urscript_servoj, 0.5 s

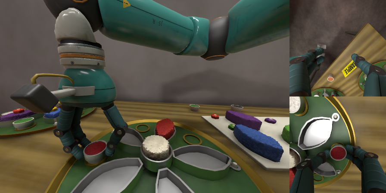R joints 104 34 -71 115 -97 93 -147, 366 24 30, 1 1 -100, 34 94 1, 36, tips 0 -27 146, 12 26 147, -12 26 147. L joints 105 131 -76 130 -69 86 33, 304 442 153, 0 0 -100, 99 17 0, 70, tips 0 44 145, 12 -43 146, -12 -43 147. Torso joints 393. Base. Camera 187 -25 169, 94 -26 -23, -26 -96 0
servoj([1.8083, 0.5914, -1.2447, 2.0120, -1.6941, 1.6220, -2.5680]) # right
rq_move(182) # right
set_thumb([0.000, -0.027, 0.146]) # right
set_index([0.012, 0.026, 0.147]) # right
set_middle([-0.012, 0.026, 0.147]) # right
servoj([1.8265, 2.2916, -1.3241, 2.2686, -1.2118, 1.4930, 0.5792]) # left
rq_move(114) # left
set_thumb([0.000, 0.044, 0.145]) # left
set_index([0.012, -0.043, 0.146]) # left
set_middle([-0.012, -0.043, 0.147]) # left
set_torso([0.393])
set_base([0.000, 0.000, 0.0000])

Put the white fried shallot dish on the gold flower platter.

servoj([1.8340, 0.5837, -1.2217, 2.0119, -1.6604, 1.6424, -2.5292]) # right
rq_move(134) # right
set_thumb([0.000, -0.039, 0.146]) # right
set_index([0.012, 0.038, 0.147]) # right
set_middle([-0.012, 0.038, 0.147]) # right
set_middle([-0.012, -0.044, 0.147]) # left
